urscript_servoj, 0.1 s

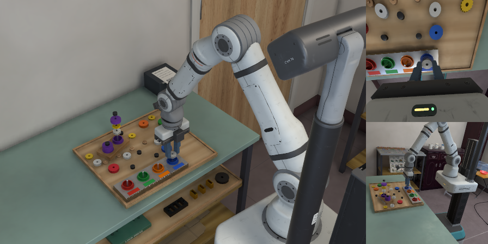R joints -11 32 116 0 31 7, 521 92 71, 0 0 -100, 8 -100 0, 26. Torso joints 500. Base. Camera -476 750 1161, 64 -45 -63, -57 -82 0
servoj([-0.1980, 0.5596, 2.0314, -0.0038, 0.5493, 0.1221])
rq_move(194)
set_torso([0.500])
set_base([0.000, 0.000, 0.0000])

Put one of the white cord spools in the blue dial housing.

servoj([-0.1980, 0.5844, 2.0336, -0.0040, 0.5214, 0.1222])
rq_move(205)
